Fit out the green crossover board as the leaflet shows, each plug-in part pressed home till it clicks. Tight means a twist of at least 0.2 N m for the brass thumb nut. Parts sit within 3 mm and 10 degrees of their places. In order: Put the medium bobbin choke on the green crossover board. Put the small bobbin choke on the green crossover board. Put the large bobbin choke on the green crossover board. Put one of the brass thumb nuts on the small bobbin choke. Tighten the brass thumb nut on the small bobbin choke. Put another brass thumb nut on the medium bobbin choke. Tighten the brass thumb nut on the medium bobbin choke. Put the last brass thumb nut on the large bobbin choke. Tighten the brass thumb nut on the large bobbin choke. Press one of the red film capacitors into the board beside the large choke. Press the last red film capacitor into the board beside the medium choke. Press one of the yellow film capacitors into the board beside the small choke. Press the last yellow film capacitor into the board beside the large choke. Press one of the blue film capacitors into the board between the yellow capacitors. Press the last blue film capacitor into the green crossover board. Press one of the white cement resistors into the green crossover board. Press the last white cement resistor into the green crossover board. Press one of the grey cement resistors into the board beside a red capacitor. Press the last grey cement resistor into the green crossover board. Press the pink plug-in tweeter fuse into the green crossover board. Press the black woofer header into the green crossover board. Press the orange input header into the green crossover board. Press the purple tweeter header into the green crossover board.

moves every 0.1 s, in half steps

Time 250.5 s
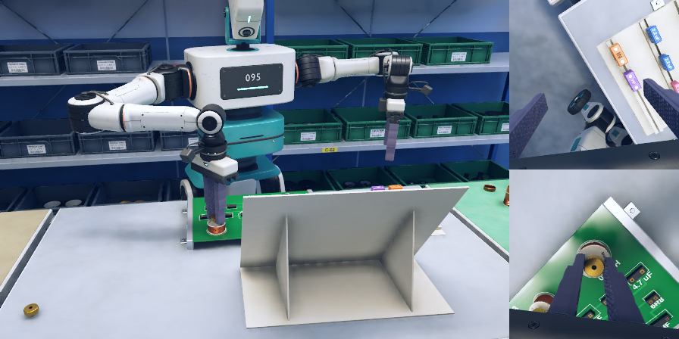C523 R475638485500600501438500578025e400570493 L605621562500600500477500403128e617564635

R499502502500600500511
R499500502500556500500
R501500503500500500500
R501500503500448500500
R501500503500410500500e498492499
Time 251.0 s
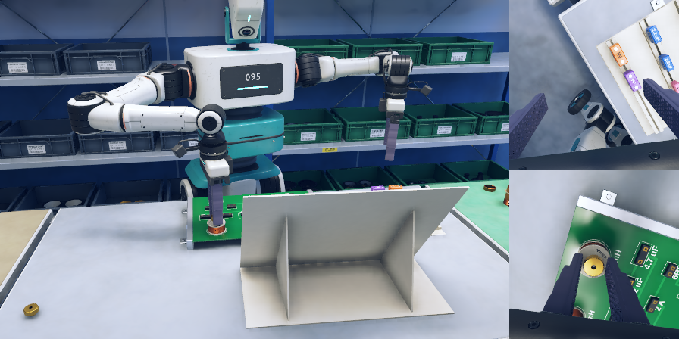C523 R475639485500600501462499592036e400570493 L605621562500600500476500403128e617564635

R500500500498396499500
R499500497500394500500
R499500497500394500500
R500500500500394500500
R500500500498392499500e500492500
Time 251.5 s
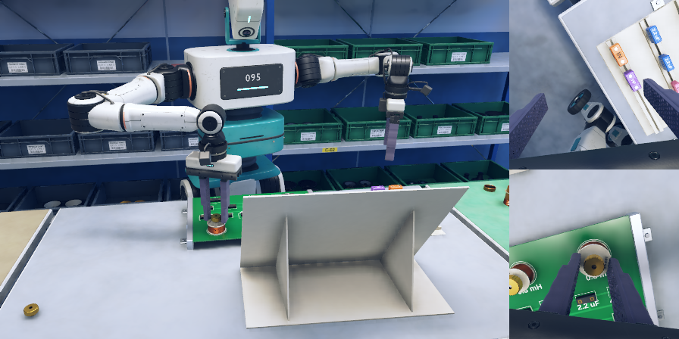C523 R475639485500600501401499516036e400570493 L605621562500600500477500403128e617564635

R500500500498392499500
R500500500500394500500
R500500500500394500500
R500500500500394500500
R500500500500394500500
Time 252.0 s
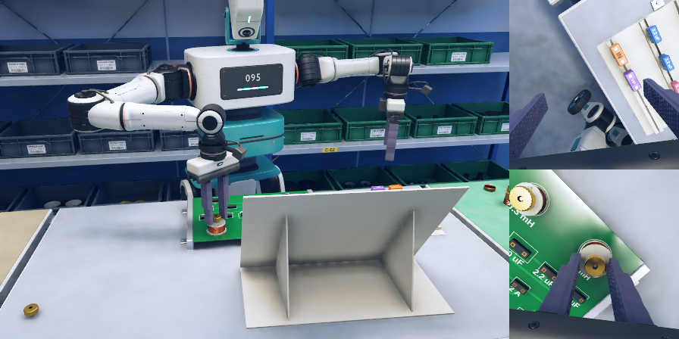C523 R475639485500600500436500423036e400569493 L605621562500600500477500403128e617564635

R500500500500394500500e500494500
R500500500500394500500
R500500500500394500500
R500500500500394500500
R500500500500394500500
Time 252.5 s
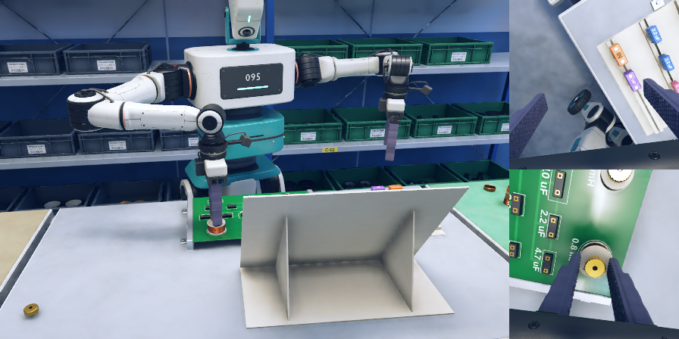C523 R475639485500600500532500405036e400569493 L605621562500600500476500403128e617564635

R500500500500394500500e500496500
R500500500500394500500
R500500500500394500500
R500500500500394500500
R500500500500394500500e503492499
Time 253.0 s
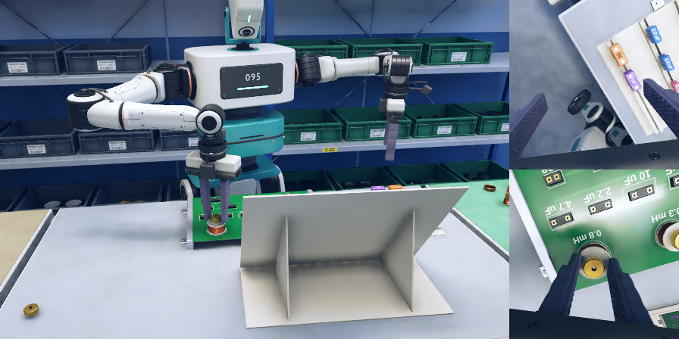C523 R475639485501600500595499469036e400568493 L605621562500600500477500403128e617564635

R500500500500394500500
R501498498500394500500
R500500500500394500500
R500502500500394500500
R500500500498394499500
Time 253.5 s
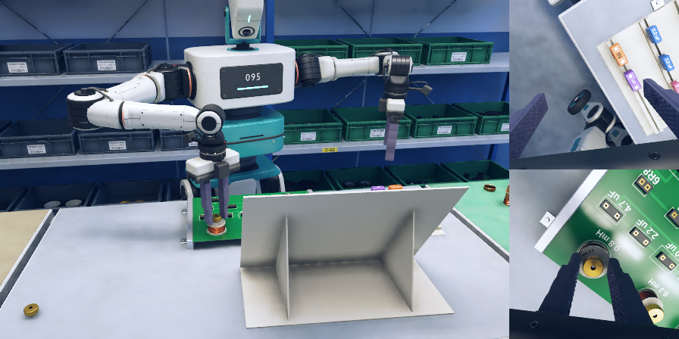C523 R475639485500600501569499572036e400568493 L605621562500600500477500403128e617564635

R500500500498400499464e503490499
R500500500499436502500
R500500500499474502500
R500500500500492500500
hold
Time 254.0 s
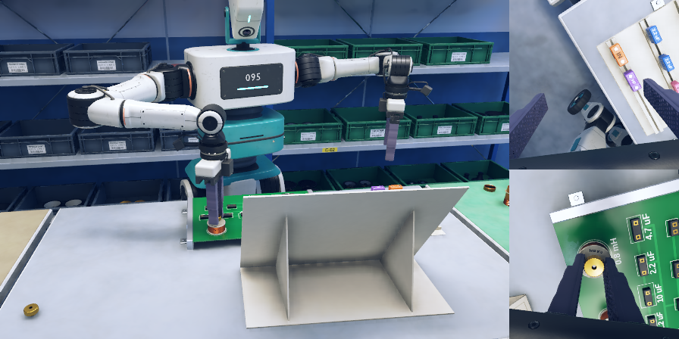C523 R475639485500600500524500597025e400566493 L605621562500600500477500403128e617564635

hold
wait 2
R499500502501546498500
R499500502501594498500
R501500503500608500500
R501500503502608501500
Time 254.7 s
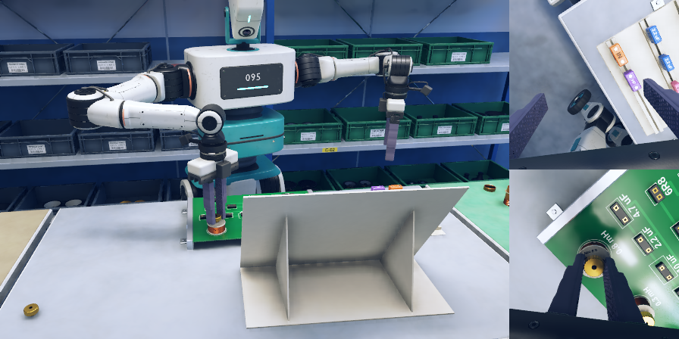C523 R475639485500600500572500569025e400567493 L605621562500600500477500403128e617564635

R501500503501610498500
R501500503501610498500e497498501
R501500503503608499500
R501500503501608498500
R501500503501610498500
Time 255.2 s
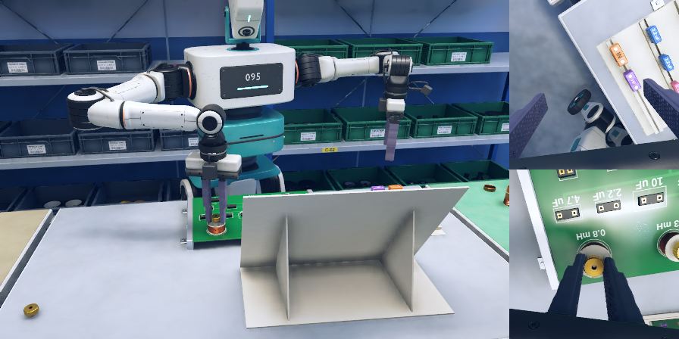C523 R475639485500600499596500473025e400568493 L605621562500600500476500403128e617564635

R501500503501610498500
R501500503501608498500e500498500
R501500503501608498500
R501500503501610498500
R501500503501610498500
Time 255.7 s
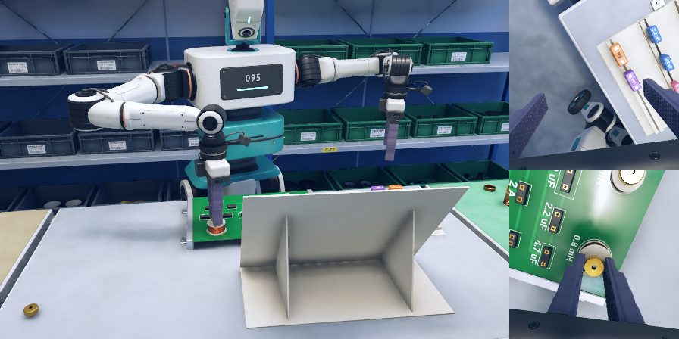C523 R475639485499600500524500403025e400568493 L605621562500600500477500403128e617564635

R501500503499610497500
R501500503498608499500e500500500
R501500503500608500500
R501500503500610500500
R501500503500610500500e503498499
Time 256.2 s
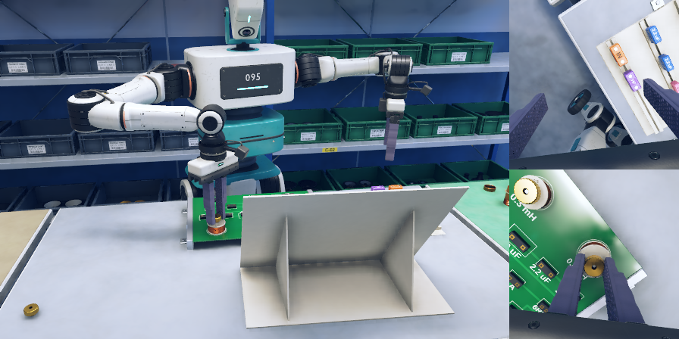C523 R475639485499600500428499431025e400569493 L605621562500600500477500403128e617564635

R501500503500608500500
R501500503500608500500
R501500503500610500500
R501500503500610500500
R499500502500608500500e500498500
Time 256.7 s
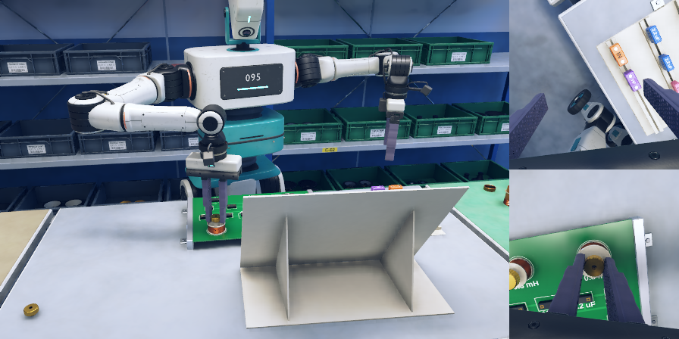C523 R475639485499600500404499528025e400570493 L605621562500600500477500403128e617564635

R499500502500608500500
R499500502500610500500
R499500502500610500500
R499500502500600500511
R501500503500554500500
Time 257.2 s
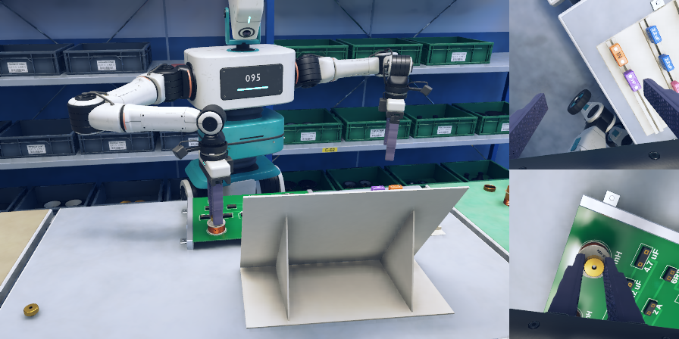C523 R475639485500600501473499596025e400570493 L605621562500600500477500403128e617564635

R501498503500500500500
R501498503500448500500e496494500
R500500500498410499500
R498500499500396500500
R498500499500394500500
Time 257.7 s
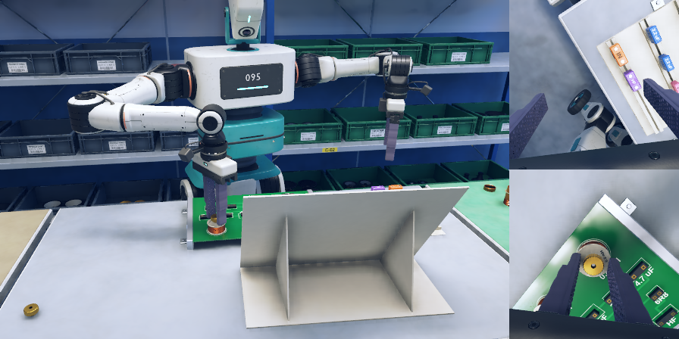C523 R475639486500600500429499570036e400570493 L605621562500600500476500403128e617564635

R500500500500394500500e503494499
R500500500500394500500
R501498498500394500500
R500500500500394500500
R500500500500394500500
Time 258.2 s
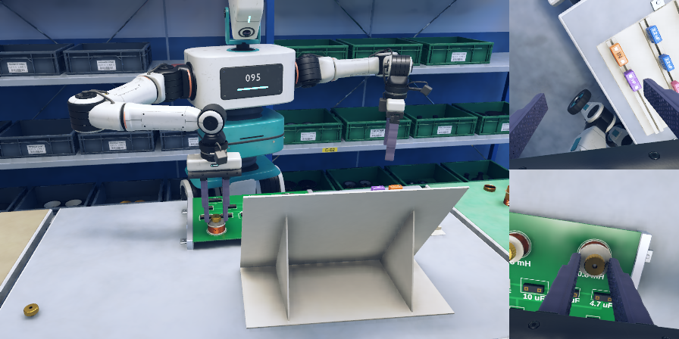C523 R475639485499600500403499475036e400569493 L605621562500600500477500403128e617564635

R500500500500394500500e496490500
R500500500500394500500
R500500500500394500500
R500500500500394500500
R501500498500394500500
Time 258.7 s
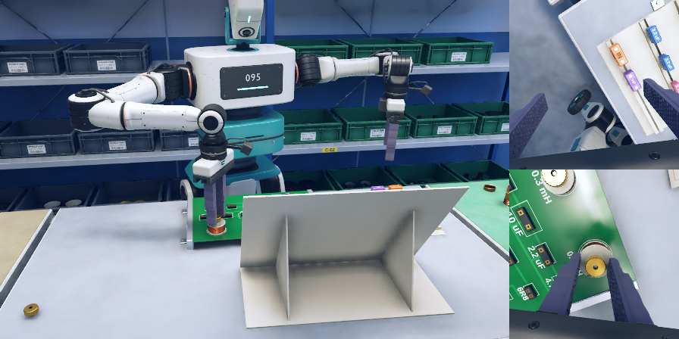C523 R475639486499600500471499404036e400568493 L605621562500600500476500403128e617564635

R500500500500394500500
R500500500500394500500
R500500500500394500500e500492500
R500500500500392500500
R500498500500392500500
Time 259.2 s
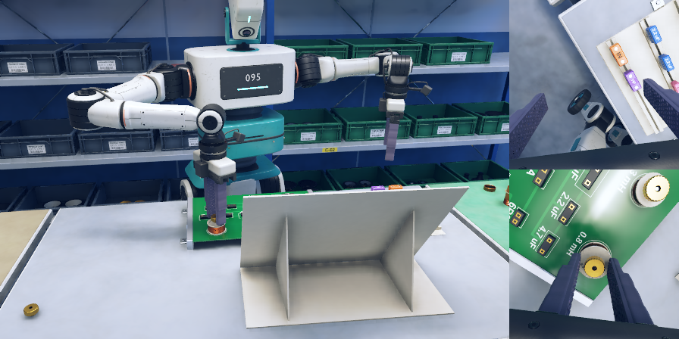C523 R475639485500600499567499426036e400568493 L605621562500600500477500403128e617564635

R500500500500394500500
R500500500500394500500
R500500500500394500500
R500500500499394502500e505492498
R500500500499394502500
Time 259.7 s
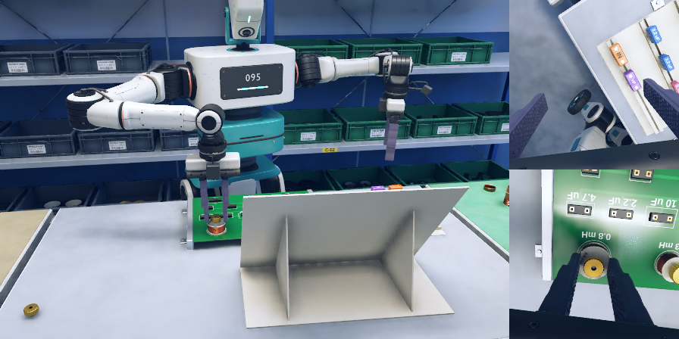C523 R475639485500600500598500519036e400568493 L605621562500600500477500403128e617564635

R500498500500394500500
R500500500500394500500
R500500500500394500500
R500500500500400500464
R500500500500436500500
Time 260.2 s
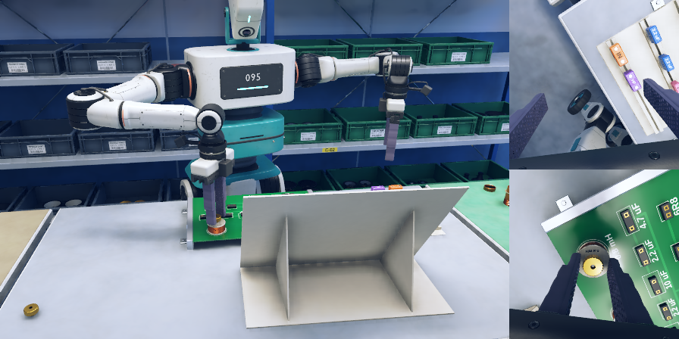C523 R475638485501600500544499590036e400568493 L605621562500600500477500403128e617564635

R500500500500474500500
R500500500499492502500
hold
R501500503500500500500
hold
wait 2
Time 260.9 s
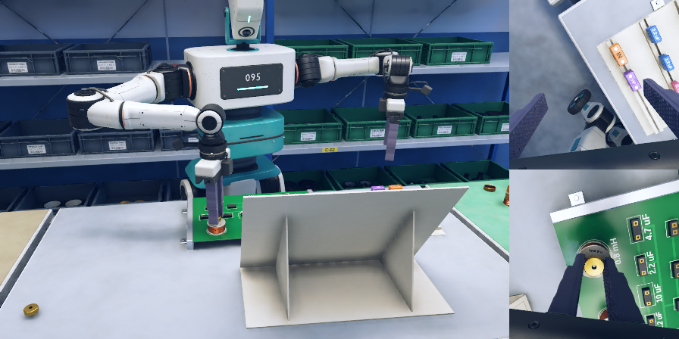C523 R475638485500600500524500597025e400568493 L605621562500600500477500403128e617564635

R501500503500546500500e498490499
R501500503500594500500
R501500503500608500500
R501500503501608498500
R501500503501610498500
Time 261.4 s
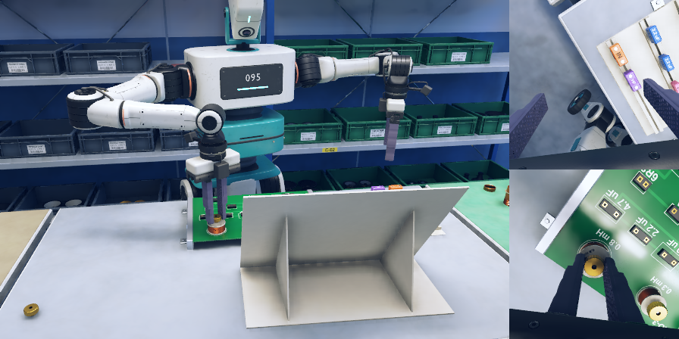C523 R475638485500600500579500562025e400567493 L605621562500600500477500403128e617564635

R501500503500610500500
R501500503500608500500e503498499
R501500503501608498500
R501500503501610498500
R501500503501610498500
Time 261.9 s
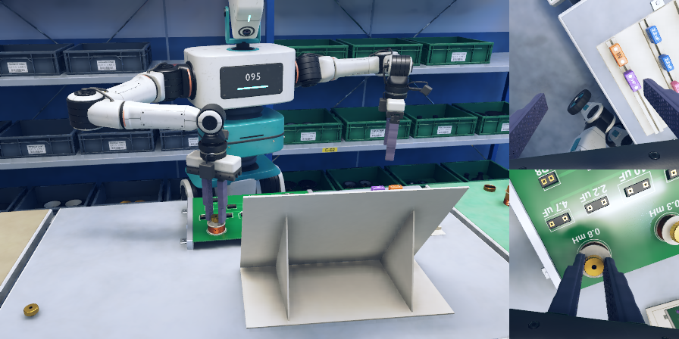C523 R475638485500600499593500462025e400568493 L605621562500600500477500403128e617564635

R501500503501608498500
R501500503501608498500e500496500
R501500503501608498500
R501500503501608498500
R501500503500610500500
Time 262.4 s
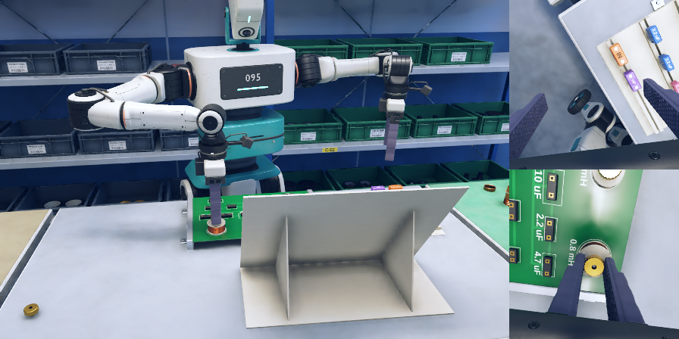C523 R475639485499600500504500400025e400568493 L605621562500600500477500403128e617564635

R501500503500610500500
R501500503500608500500
R501500503498608499500e500498500
R501500503498610499500
R501500503500610500500
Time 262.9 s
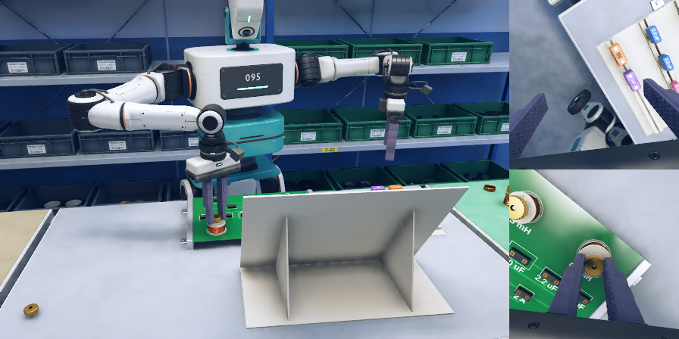C523 R475639485499600500415499447025e400569493 L605621562500600500477500403128e617564635

R501500503500608500500
R501500503500608500500e503498499
R501500503500610500500
R501500503501610498500
R501500503501608498500
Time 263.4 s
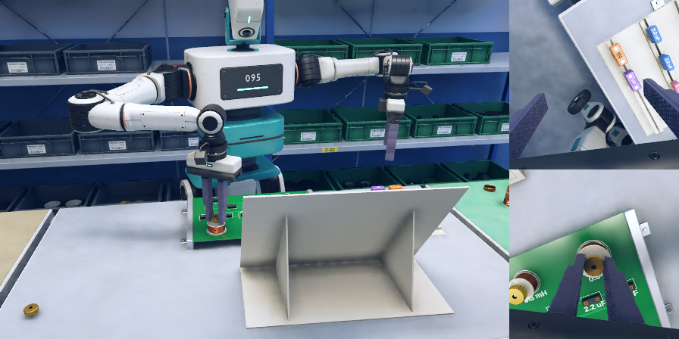C523 R475639485500600500412500547025e400569493 L605621562500600500477500403128e617564635

R501500503500608500500
R501500503500610500500e500500500
R501500503501600498511
R501500503501554498500
R501500503500500500500
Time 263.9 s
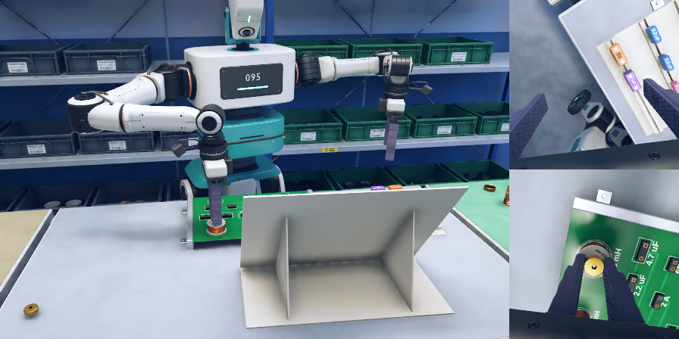C523 R475639485500600500479500598029e400570493 L605621562500600500477500403128e617564635

R501500503500448500500
R500500500500410500500
R498500499500396500500e500494500
R500500500500394500500
R500500500500394500500
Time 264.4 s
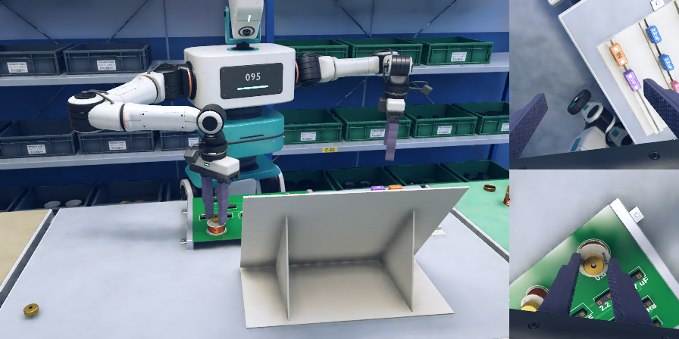C523 R475639486500600501416499554036e400569493 L605621562500600500477500403128e617564635

R500500500500394500500
R500500500500394500500
R500500500500394500500e498490499
R500500500500394500500
R501500498500394500500
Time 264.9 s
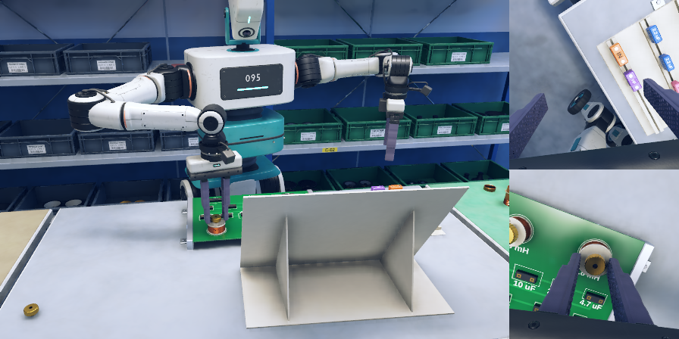C523 R475639486499600500406499465036e400569493 L605621562500600500476500403128e617564635

R500500500500394500500
R500500500501394498500
R500500500501394498500
R500500500500394500500e500494500
R500500500500394500500
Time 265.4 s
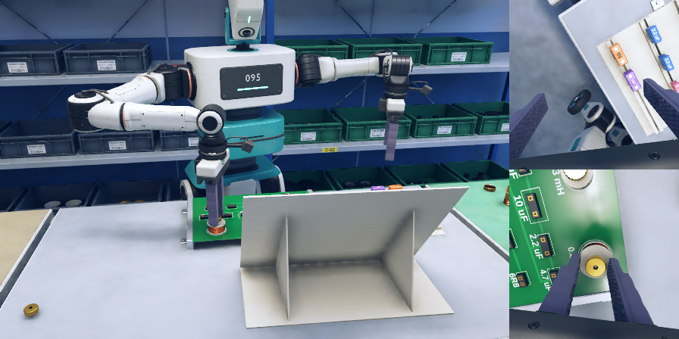C523 R475639486500600500491500400036e400568493 L605621562500600500477500403128e617564635

R500500500500394500500
R500500500500394500500
R500500500500392500500
R500500500500394500500e500496500
R500500500500394500500
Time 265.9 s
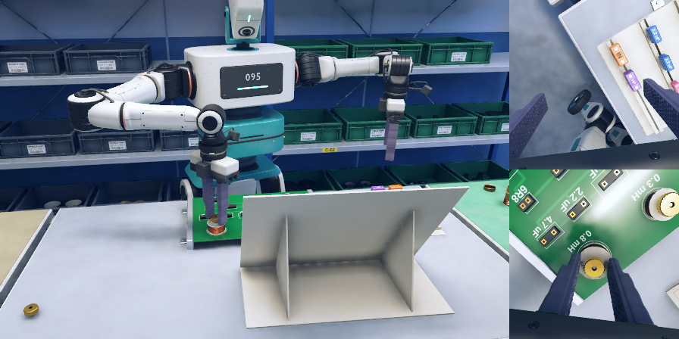C523 R475639486500600500581500441036e400568493 L605621562500600500477500403128e617563635

R500500500500394500500
R500500500500394500500
R500500500500394500500e498492499
R500500500500394500500
R500500500500394500500
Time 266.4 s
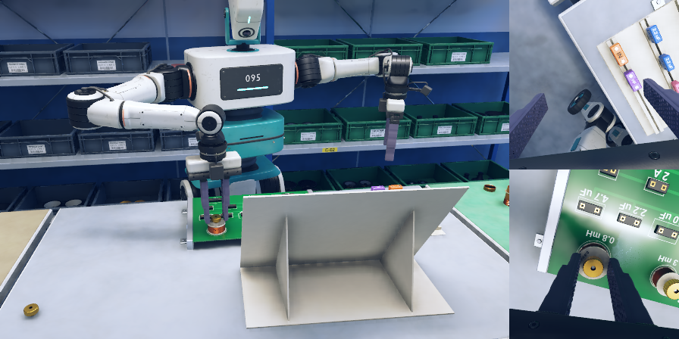C523 R475639486500600500592500539036e400567493 L605621562500600500476500403128e617564635

R500500500500394500500
R500500500500394500500
R500500500498400499464e500492500
R500500500498434499500
R500500500500472500500
